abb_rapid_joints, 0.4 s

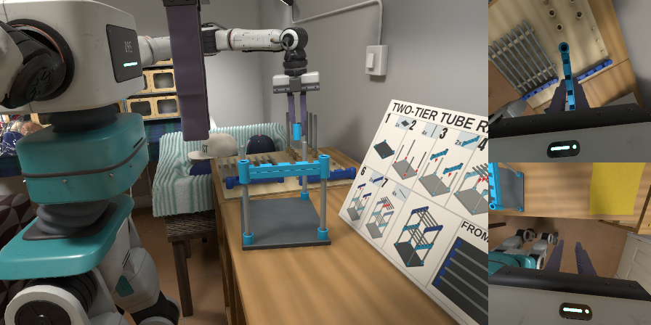R joints 143 80 -107 121 -63 115 -135, 300 -365 337, 0 0 -100, 1 -100 0, 30. L joints 98 44 -100 84 -86 85 -65, 540 271 166, 4 2 -100, 96 -26 4, 17. Torso joints 384. Base. Camera 333 -706 406, 4 95 -32, 100 -6 -6
T_ROB_R: MoveAbsJ [142.7,80.1,-107.3,120.9,-63.4,114.7,-134.9], vmax, fine, tool0;
T_ROB_R: g_MoveTo 29.7;
T_ROB_L: MoveAbsJ [98.3,44.0,-99.8,84.3,-86.0,85.3,-65.3], vmax, fine, tool0;
T_ROB_L: g_MoveTo 17.0;
Set_torso [384.1];
Set_base [0.0,0.0,0.0];

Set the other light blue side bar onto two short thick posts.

T_ROB_R: MoveAbsJ [142.8,80.0,-107.3,120.8,-63.3,114.8,-135.0], vmax, fine, tool0;
T_ROB_L: MoveAbsJ [100.8,40.3,-100.8,86.1,-80.7,88.4,-33.2], vmax, fine, tool0;
T_ROB_L: g_MoveTo 0.0;
Set_torso [383.2];
